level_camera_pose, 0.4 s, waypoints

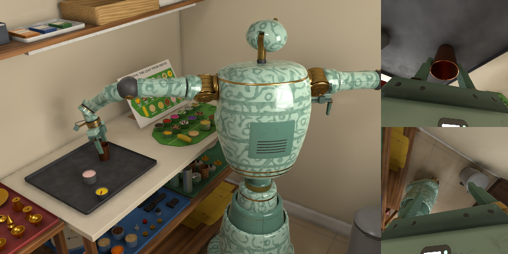R 647 902 1790, 0 100 0, 100 0 8, 110. L -443 927 1531, 21 98 -4, 15 1 99, 57. Base. Camera 994, -1 47 88, 100 3 0
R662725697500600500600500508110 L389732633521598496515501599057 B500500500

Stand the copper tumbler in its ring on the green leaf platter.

L389726633521598496515501599047
